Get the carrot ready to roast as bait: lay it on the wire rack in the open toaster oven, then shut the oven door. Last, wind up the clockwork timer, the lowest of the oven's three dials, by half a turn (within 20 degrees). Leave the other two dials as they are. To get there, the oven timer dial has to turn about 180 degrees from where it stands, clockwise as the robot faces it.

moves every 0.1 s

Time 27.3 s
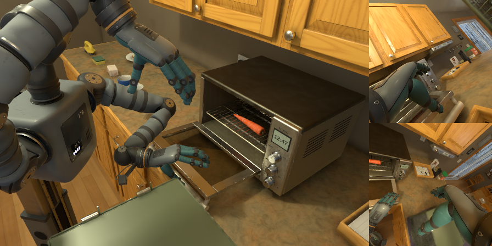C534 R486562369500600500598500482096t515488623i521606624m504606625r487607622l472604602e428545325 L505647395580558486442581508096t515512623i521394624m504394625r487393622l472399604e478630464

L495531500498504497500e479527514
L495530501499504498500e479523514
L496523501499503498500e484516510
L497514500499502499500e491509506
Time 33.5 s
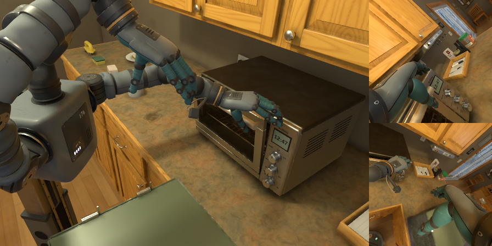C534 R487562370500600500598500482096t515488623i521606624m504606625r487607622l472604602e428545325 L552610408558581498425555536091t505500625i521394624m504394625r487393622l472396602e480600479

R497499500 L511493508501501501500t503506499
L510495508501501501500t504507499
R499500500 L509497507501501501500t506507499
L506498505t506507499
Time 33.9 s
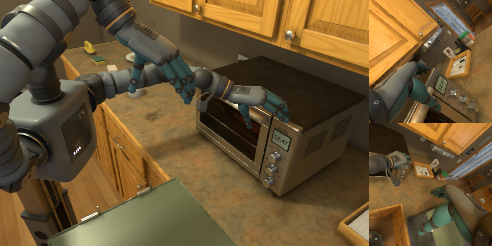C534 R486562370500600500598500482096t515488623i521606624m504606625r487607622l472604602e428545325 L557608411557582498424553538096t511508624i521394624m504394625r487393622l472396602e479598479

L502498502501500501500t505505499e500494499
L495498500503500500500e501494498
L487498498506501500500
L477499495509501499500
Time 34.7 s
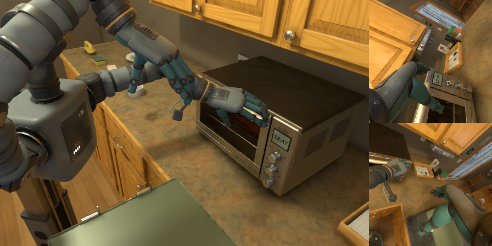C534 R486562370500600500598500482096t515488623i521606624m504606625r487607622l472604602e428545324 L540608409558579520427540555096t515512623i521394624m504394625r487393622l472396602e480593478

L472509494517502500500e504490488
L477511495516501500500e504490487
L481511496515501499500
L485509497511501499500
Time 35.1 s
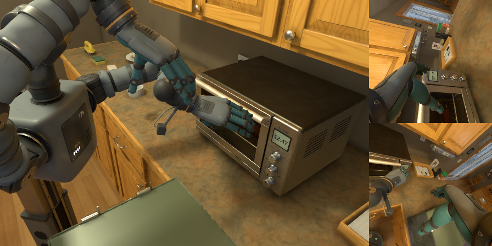C534 R487562369500600500598500482096t515488623i521606624m504606625r487607622l472604602e428545325 L531613407560571537428527564096t515512623i521394624m504394625r487393622l472396602e481589473

L490506498507501500500
hold
hold
L498500500
Lm500502500
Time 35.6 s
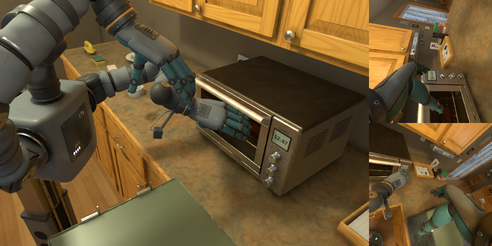C534 R487562370500600500598500482096t515488623i521606624m504606625r487607622l472604602e428545325 L529614407560570539429524566096t515512623i521394624m504394625r487393622l472396602e482589471

Li498500500m500519499r500511501l500502501
Li496500500m500545485r500536496l502524507
Li495500500m501555462r502560471l506554496
Lm502539457r503551447l507560468
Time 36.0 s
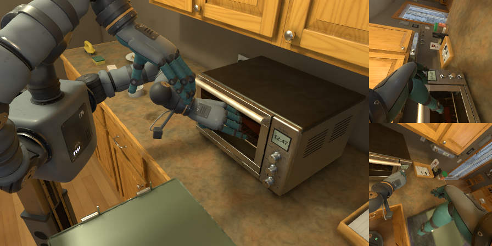C534 R486562369500600500598500482096t515488623i521606624m504606625r487607622l472604602e428545325 L529614407560570539429524566075t515512623i516394624m505448599r488447605l476439605e482589471

Lm502516470r503526452l505537455
Ll501510465
Lm500501493r500500493l500500486
Li499501500r500500498l500499494
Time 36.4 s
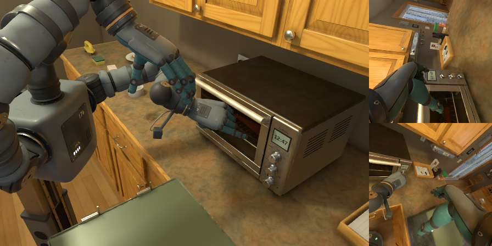C534 R486562369500600500598500482096t515488623i521606624m504606625r487607622l472604602e428545325 L529614407560570539429524566071t515512623i516396624m506456576r490460567l478462562e482589471

L500502500502500500500t500494501i499506501
L502505499504501500500t500489502i500511501m500500499
L505510498506502499500t500488501i500509500
L507516497509503499500t500488500i500506499
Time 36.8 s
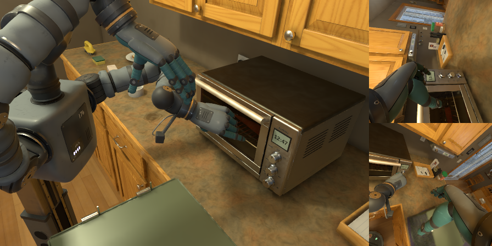C534 R486562369500600500598500482096t515488623i521606624m504606625r487607622l472604602e428545325 L531617406561567543430519569052t515500625i515409626m506456575r490460566l478461560e482590470

L510522495513504499500t500499500i500497499
L512525494515505499500t500494500i500504500m500500498r500500498l501500499
L513528494516505499500t500498500i500502500m500500499r500499500l501500500
L513529495517506498500i500504500
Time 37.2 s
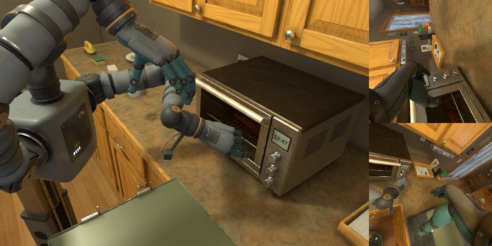C534 R487562369500600500598500482096t515488623i521606624m504606625r487607622l472604602e428545325 L537628404565555553435502576046t515495625i515412626m506456573r490460566l479461559e485593464

L513529495517506498500t500499500i500502500m500500501e505508482
L514529495517505499500t500492500i500509500m500500499r500500498l500500498e504505482
L514529495517505499500t500499500i500501500m500500501r500501500l500500499
L513529495517506499500t500492500i500507500m500500499r500500499l500500499
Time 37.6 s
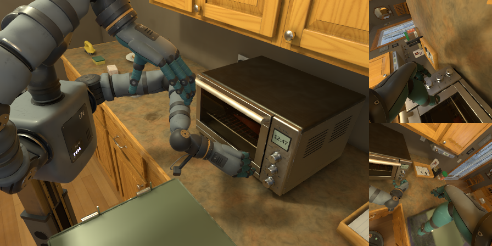C534 R487562369500600500598500482096t515488623i521606624m504606625r487607622l472604602e428546325 L544641402570538560441482579039t515491625i515416626m506456574r490460565l479461559e487597456

L513529495517506499500t500503500i500495500m500500501r500500501l500500501
L513529495517506498500
L513529496517506499500
L513529496516505499500
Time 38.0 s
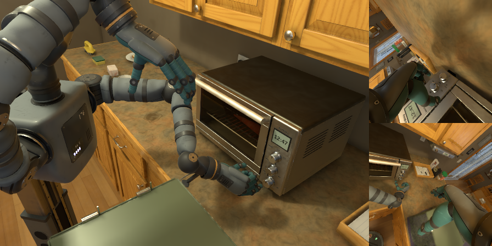C534 R486562369500600500598500482096t515488623i521606624m504606625r487607622l472604602e428546325 L551653400575521562448462576043t515493625i515413626m506456574r490460566l479461559e488603447

L512526496515505499500
L510522497513505499500
L508517498509504499500
L505512499506503499500e497514493
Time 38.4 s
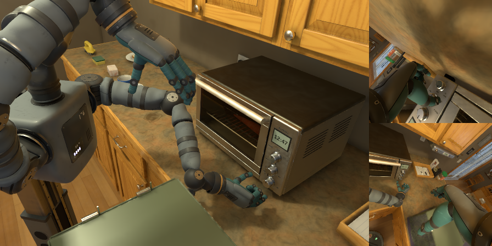C534 R486562369500600500598500482096t515488623i521606624m504606625r487607622l472604602e428546325 L556662399579509560451449571044t515493625i515412626m506456574r490460566l479461559e487609440

L502506500504501500500e497511498
Le499505498
hold
hold
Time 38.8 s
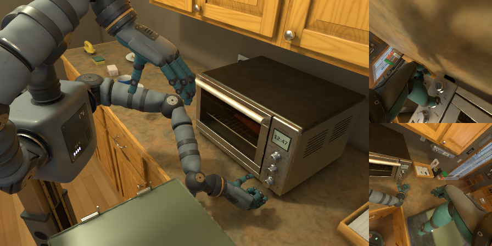C534 R486562369500600500598500482096t515488623i521606624m504606625r487607622l472604602e428546325 L557663399579507560452447570044t515493625i515412626m506456574r490460566l479461559e487612439

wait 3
L499500502
hold
hold
Lt500501500i500499500
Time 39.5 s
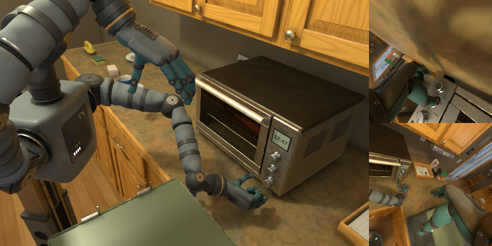C534 R486562369500600500598500482096t515488623i521606624m504606625r487607622l472604602e428546325 L557663399579508560452447570044t515493625i515412626m506456574r490460566l479461559e487612439

L502500503t500496500i500504500
L506501506t500490500i500510500
L510502509i500510500
L513502511t500491500i500510500
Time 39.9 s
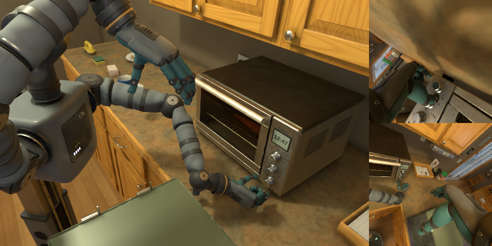C534 R486562369500600500598500482096t515488623i521606624m504606625r487607622l472604602e428546325 L560664402579508560452447570030t515485625i515422626m506456574r490460566l479461559e487612440

L512502510t500493500
L509502508t500498500i500505500
L506501506t500501499
L504500504t500496499i500506499m500500499r500500499
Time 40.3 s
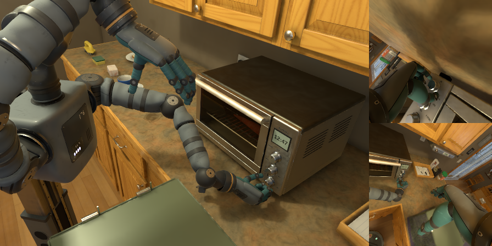C534 R486562369500600500598500482096t515488623i521606624m504606625r487607622l472604602e428546325 L565665405579508560452447570024t515481624i515427626m506456574r490460566l479461559e486613441

L501500502t500498500i500501500m501500500r499500500
Lm500500501r499500500
Li500498500m500500501r500500501
hold
Lt500497500i500504500
Lt500494500i500505500
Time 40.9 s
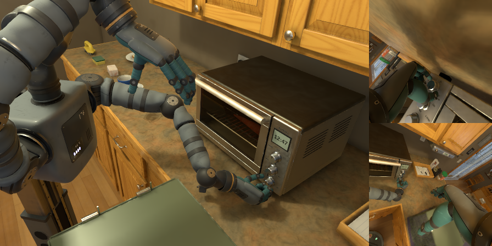C534 R486562369500600500598500482096t515488623i521606624m504606625r487607622l472604602e428546325 L565665405579508560452447570021t515479625i515429626m506457575r490460566l479461560e486613441

Lt500494500i500505500
Lt500495500i500501500
Lt500499499i500503499
Lt500495498i500507498m500500499r500500499l500500499
Lt500491497i501512497m500500497r500500497l500500497
Lt501488497i502513497l501500497
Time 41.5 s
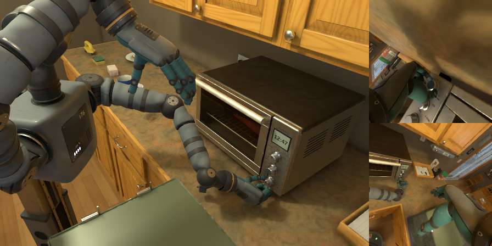C534 R487562369500600500598500482096t515488623i521606624m504606625r487607622l472604602e428546325 L565665405579508560452447570014t515474624i515432625m506456573r490460564l478461558e486613441

Lt501489498m500500497r500500497
Li501512497m500500497r500500497l501499498
Lm500500497r500500497l501499498
Lm500500497r500500497l500500498
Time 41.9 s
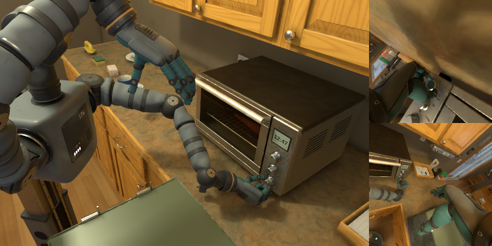C534 R486562369500600500598500482096t515488623i521606624m504606625r487607622l472604602e428546325 L565665405579508560452447570014t515473624i515433625m506456569r490460561l479460555e486613441

Lm500500497r500500497l500500498
hold
Lm500500497r500499497l500499498
hold
hold
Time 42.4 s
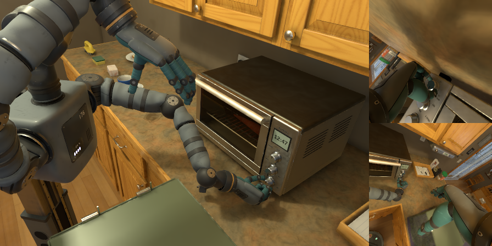C534 R486562369500600500598500482096t515488623i521606624m504606625r487607622l472604602e428546325 L565665405579508560452447570014t515473624i515433625m507456565r490459557l479459552e486613441

Lm500499498r500499499l500499499
hold
hold
Lt500489497i502512497r499499499
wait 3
Lt501489497i502511497m500500501r500500501
Lt500500499i500500499m500500502l500500501
Lt500505500i500495500m500500503r500501502l500501502
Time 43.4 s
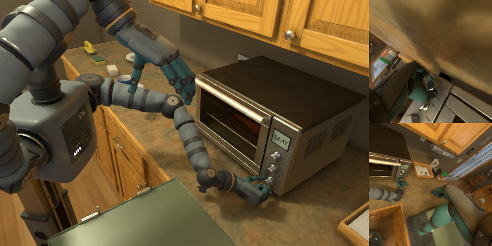C534 R486562369500600500598500482096t515488623i521606624m504606625r487607622l472604602e428546325 L565665405579508560452447570015t515474624i515431625m507455564r490458557l478458552e486613441

Li499496500r500501502
Lt501503500m500500502r500501502l501501502
Lt502501500i499499500m500500502r500500502l501500502
Lr500500502
Lt501497500i500503500m500500502
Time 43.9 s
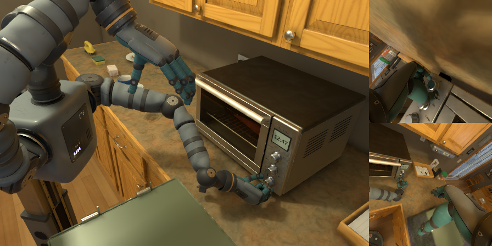C534 R486562369500600500598500482096t515488623i521606624m504606625r487607622l472604602e428546325 L565665405579508560452447570021t517477624i514428625m507455568r490459560l478459555e486613441

Lt500491499i501509499r500500501l500500501
Lt500485498i502515498
Lt497486497i502515497r500500501
Lm500500501
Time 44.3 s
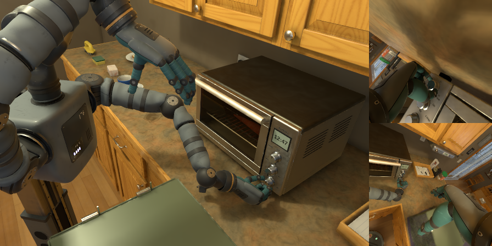C534 R486562369500600500598500482096t515488623i521606624m504606625r487607622l472604602e428546325 L565665405579508560452447570014t516473624i515432625m507456569r490459561l478459555e486613441

Lt496487497i503514497
Lt496486497i504514496
Lt496485497i506515496l501500501
Lt496484497i505515496
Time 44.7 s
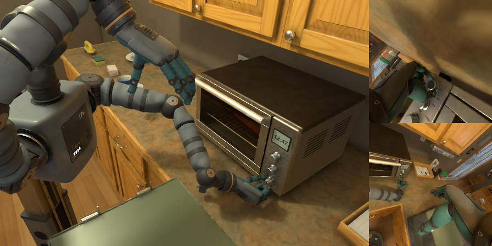C534 R486562369500600500598500482096t515488623i521606624m504606625r487607622l472604602e428546325 L565665405579508560452448570012t510472624i521433626m507456569r490459562l479459556e486613441

Lt496483497i504516496
Lt498482498i502516496
Lt500482498i500516496
Lt496496500i504503500
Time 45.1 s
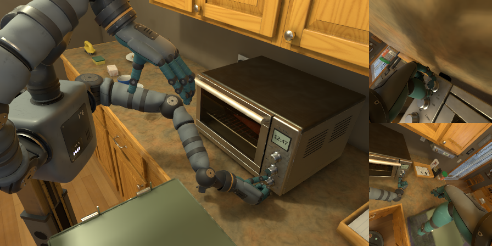C534 R486562369500600500598500482096t515488623i521606624m504606625r487607622l472604602e428546325 L564665405579507561451448570005t501467625i528439626m507456569r490459562l479459556e486614441

Lt496499500i504500500
Lt496501500i505498500
Lt499503500i502496500
Lt505506500i495493500
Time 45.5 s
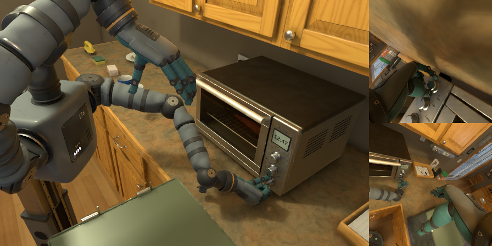C534 R487562369500600500598500482096t515488623i521606624m504606625r487607622l472604602e428546325 L565665405579508560452447570009t497469625i533436626m507456569r490459562l479459556e486613441

Lt514508500i487491500
Lt518507499i483493499
Lt514503499i488498500
Lt507496498i494506499
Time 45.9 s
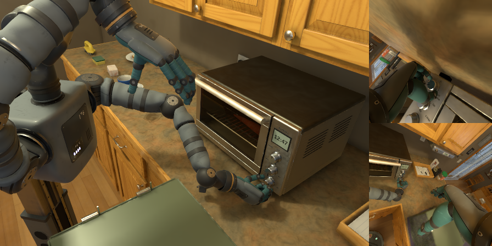C534 R486562369500600500598500482096t515488623i521606624m504606625r487607622l472604602e428546325 L565665405579508560452447570019t516476624i515429625m507456569r490459562l479459556e486613441

Lt502488498i500513498
Lt501485497i502515497m500500501
Lt497487497i502514497
Lt497487497i503514497
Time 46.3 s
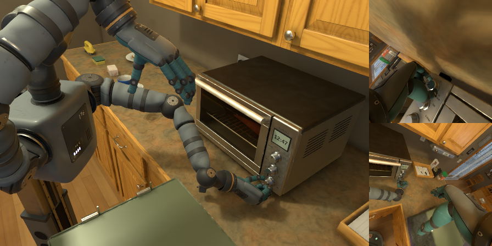C534 R486562369500600500598500482096t515488623i521606624m504606625r487607622l472604602e428546325 L565665405579508560452447570014t515473624i515432625m507456570r490459562l479459556e486613441

Lt496487497i504514496
Lt496486497i505515496
Lt496484497i505515496
Lt496483497i504516496r500500501
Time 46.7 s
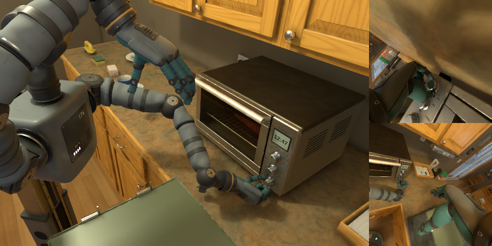C534 R486562369500600500598500482096t515488623i521606624m504606625r487607622l472604602e428546325 L565665405579508560452448570011t508471624i522434626m507456570r490459562l479459556e486613441

Lt498482498i503516496
Lt500482498i501516496
Lt502483498i499515496
Lt496498500i503501500
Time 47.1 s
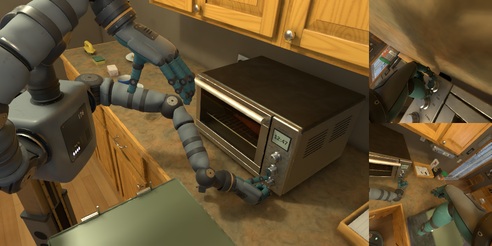C534 R486562369500600500598500482096t515488623i521606624m504606625r487607622l472604602e428546325 L564665405579507561451448570004t500466624i530440625m507456570r490459563l479459557e486614441

Lt495501500i504498500
Lt497503500i504496500
Lt502505500i498493500
Lt511508500i490491500
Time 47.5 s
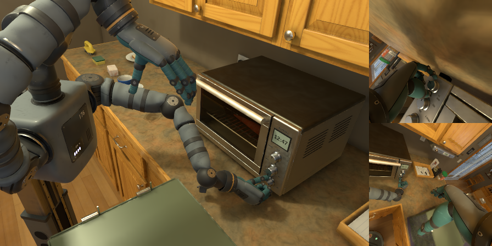C534 R487562369500600500598500482096t515488623i521606624m504606625r487607622l472604602e428546325 L565665405579508560452447570011t498471625i531434625m507456570r490459563l479459557e486613441

Lt517508500i484492500
Lt516506499i485495500
Lt510499499i492503500
Lt504490498i498511498
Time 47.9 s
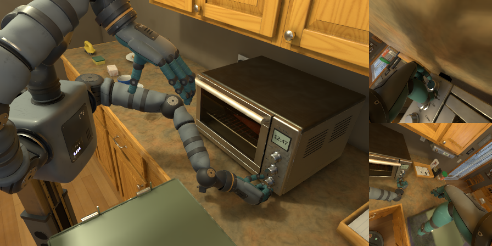C534 R486562369500600500598500482096t515488623i521606624m504606625r487607622l472604602e428546325 L565665405579508560452447570018t516476624i515430626m507456570r490459563l479459557e486613441

Lt501485497i501516497
Lt497486497i502515497
hold
Lt497487497i503514496
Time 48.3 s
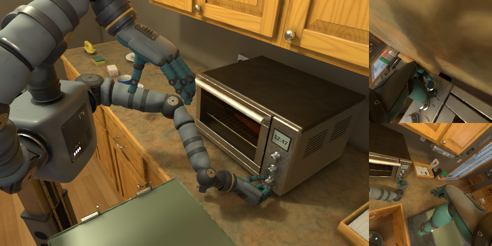C534 R486562369500600500598500482096t515488623i521606624m504606625r487607622l472604602e428546325 L565665405579508560452447570014t514473624i515433626m507456570r490459563l479459557e486613441

Lt497487497i504514496
Lt497486497
Lt497485497i504514496
Lt497484497i503515496
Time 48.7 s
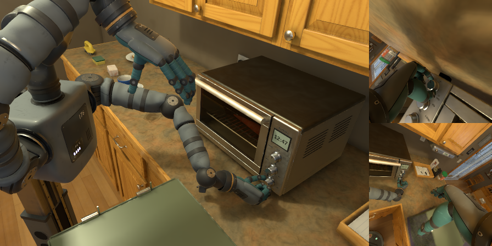C534 R486562369500600500598500482096t515488623i521606624m504606625r487607622l472604602e428546325 L565665405579508560452448570012t510472624i520433626m507456570r490459563l479459557e486613441

Lt498484497i503515496
Lt499484497
Lt497499500i503502500
Lt496502500i503498500
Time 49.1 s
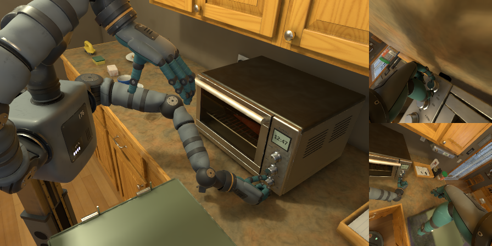C534 R486562369500600500598500482096t515488623i521606624m504606625r487607622l472604602e428546325 L565665405579507560452448570011t504471624i526435626m507456570r490459563l479459557e486614441

Lt496503500i503497500
Lt500504500i500496500
Lt506505500i495495500
Lt512505500i490496500
